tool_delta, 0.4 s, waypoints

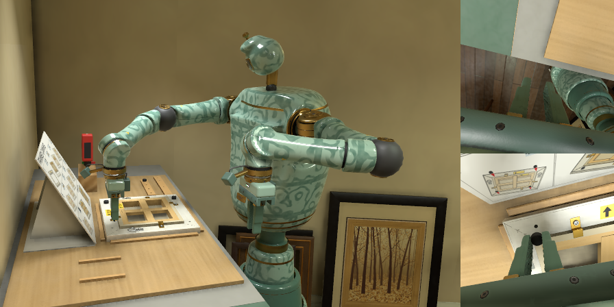R -330 492 1240, 0 100 0, -34 0 94, 16. L 81 405 991, 0 100 0, -36 0 93, 21. Base. Camera 1450, 1 22 98, 100 -5 0

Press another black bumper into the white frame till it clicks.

R504501508500500500484 L500500500 B500500500
